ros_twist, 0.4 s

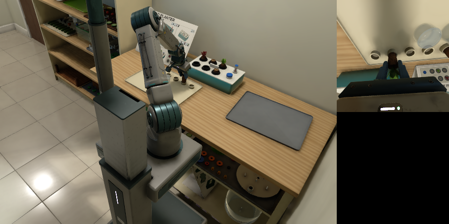R 563 284 65, 40 -1 -92, 1 100 0, 28. Base. Camera -504 -473 906, 59 47 -66, 65 -76 4

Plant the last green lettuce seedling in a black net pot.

twist: {linear: {x: 0.081, y: -0.039, z: 0.161}, angular: {x: 0.00, y: 0.00, z: 0.00}}
gripper: {position: 0.022}
cmd_vel: {linear: {x: 0.000, y: 0.000}, angular: {z: 0.000}}
